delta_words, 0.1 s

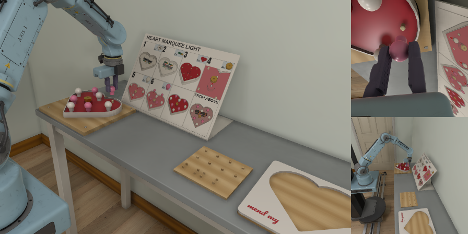R -209 411 994, 0 100 -1, 62 0 79, 24. Base. Camera 1303, 3 47 88, 100 -6 0

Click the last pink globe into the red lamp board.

R right 1 down 8 away 1 close 24
